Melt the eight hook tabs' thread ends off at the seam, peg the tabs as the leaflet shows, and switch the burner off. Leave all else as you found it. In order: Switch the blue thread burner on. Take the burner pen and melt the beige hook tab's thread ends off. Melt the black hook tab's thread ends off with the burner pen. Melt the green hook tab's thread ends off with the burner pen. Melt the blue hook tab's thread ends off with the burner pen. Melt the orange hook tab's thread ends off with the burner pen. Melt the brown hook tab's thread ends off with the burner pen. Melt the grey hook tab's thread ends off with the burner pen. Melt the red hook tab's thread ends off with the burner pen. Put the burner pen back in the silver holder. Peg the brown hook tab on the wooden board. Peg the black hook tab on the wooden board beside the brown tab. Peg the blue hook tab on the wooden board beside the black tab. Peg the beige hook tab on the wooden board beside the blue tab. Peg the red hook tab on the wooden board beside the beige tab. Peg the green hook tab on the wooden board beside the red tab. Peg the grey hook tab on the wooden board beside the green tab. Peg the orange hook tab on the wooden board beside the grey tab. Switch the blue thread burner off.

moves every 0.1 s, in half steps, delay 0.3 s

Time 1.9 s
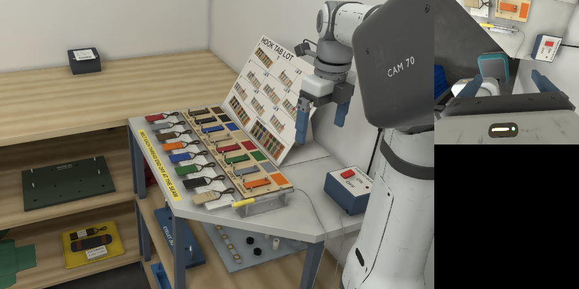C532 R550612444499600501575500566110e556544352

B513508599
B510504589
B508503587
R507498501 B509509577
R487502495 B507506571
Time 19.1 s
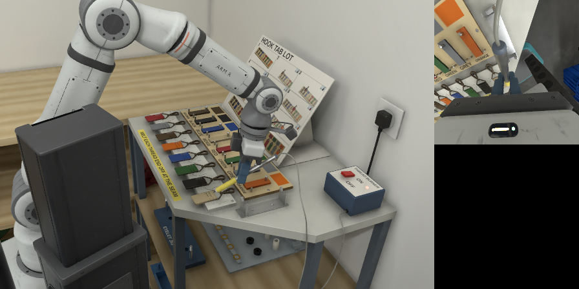C532 R518659464492600499500499400012e450553440

R496518500
hold
hold
hold
hold
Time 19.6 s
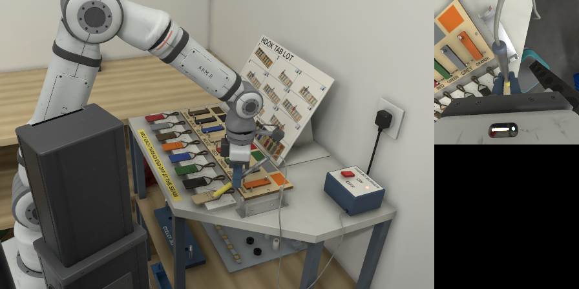C532 R517663464499600500497500400012e447551439

hold
hold
R499508503
R499516503
R499518503
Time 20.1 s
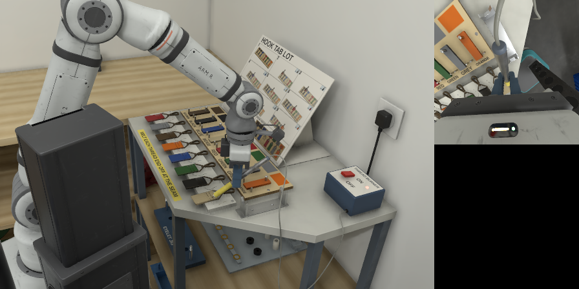C532 R517663464499600500497500400012e447551439

R501516502
R501510502
hold
hold
hold
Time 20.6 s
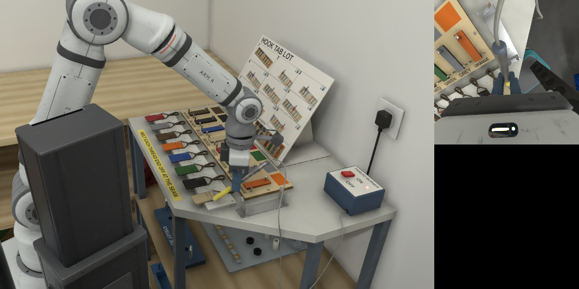C532 R517667465499600500497500400012e449552440

hold
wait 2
R499480507
R494464518
R481470547
R472490574
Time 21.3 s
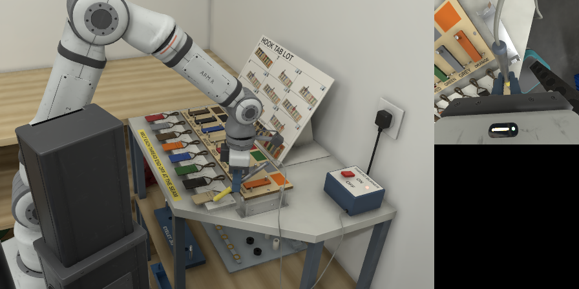C532 R517667465499600500497500400012e448552440

R476504568
R483510544
R492508518
hold
R500500500
